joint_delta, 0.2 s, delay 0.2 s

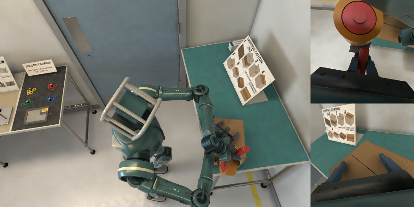R joints 75 17 -91 96 -150 39 55, 535 124 203, 58 65 -49, 75 -67 0, 99. L joints 96 1 -82 89 -130 93 -97, 535 -86 336, 72 -2 -70, 2 100 -1, 22. Torso joints 448. Base. Camera 277 -472 1468, -14 51 -85, 99 8 -11

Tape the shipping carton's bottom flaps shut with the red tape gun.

R500496490489512503494500 L533517554494533530452479 B500500500
